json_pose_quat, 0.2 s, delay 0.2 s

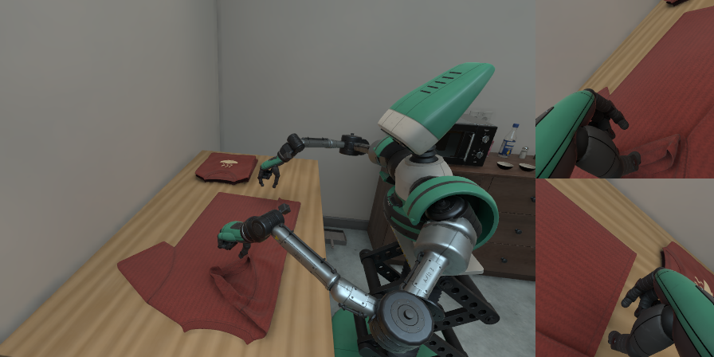R 571 -265 885, -1 0 -100, 100 -7 -1, 22, tips 15 21 125, 15 72 125, 7 44 74, -10 40 66, -21 39 60. L 614 183 880, 12 -17 -98, -85 50 -19, 20, tips 15 -22 124, 15 -71 125, 6 -43 74, -10 -40 66, -21 -39 60. Base. Camera 457 855 1434, 9 -90 -42, -99 -12 4
{"right": {"position": [0.571, -0.265, 0.885], "rotation": [0.004, -0.733, -0.680, 0.002], "gripper": 0.022, "thumb": [0.015, 0.021, 0.125], "index": [0.015, 0.072, 0.125], "middle": [0.007, 0.044, 0.074], "ring": [-0.010, 0.040, 0.066], "little": [-0.021, 0.039, 0.060]}, "left": {"position": [0.614, 0.183, 0.880], "rotation": [0.011, -0.489, 0.866, -0.102], "gripper": 0.020, "thumb": [0.015, -0.022, 0.124], "index": [0.015, -0.071, 0.125], "middle": [0.006, -0.043, 0.074], "ring": [-0.010, -0.040, 0.066], "little": [-0.021, -0.039, 0.060]}, "base": [0.000, 0.000, 0.000]}

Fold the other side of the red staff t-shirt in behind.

{"right": {"index": [0.015, 0.073, 0.125]}, "left": {"position": [0.577, 0.164, 0.874], "rotation": [0.041, -0.432, 0.893, -0.118], "gripper": 0.018, "thumb": [0.015, -0.024, 0.124], "middle": [0.006, -0.043, 0.075], "ring": [-0.010, -0.040, 0.065], "little": [-0.021, -0.039, 0.059]}}
